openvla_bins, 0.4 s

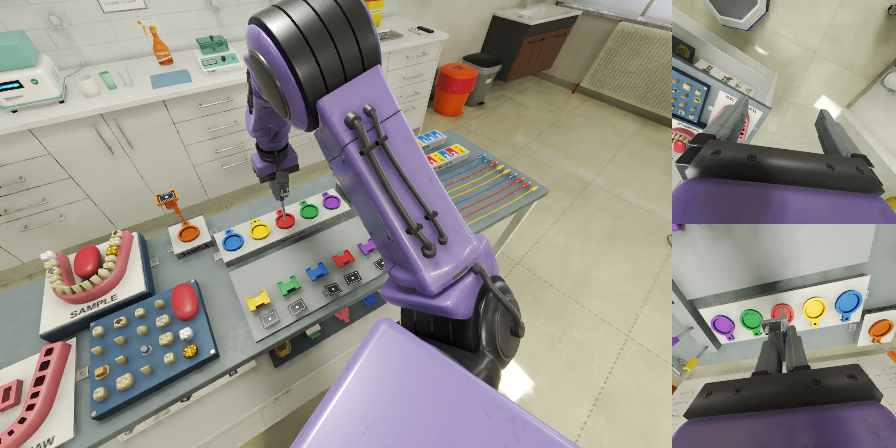R -142 -80 715, -5 59 80, -86 38 -33, 12. L -533 380 74, 0 66 75, -61 59 -53, 94. Base. Head -53 48. Camera 650, 0 -66 -75

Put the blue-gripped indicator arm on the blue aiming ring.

53 132 124 127 129 127 1 128 128 128 128 128 128 255 128 128 128 128 128
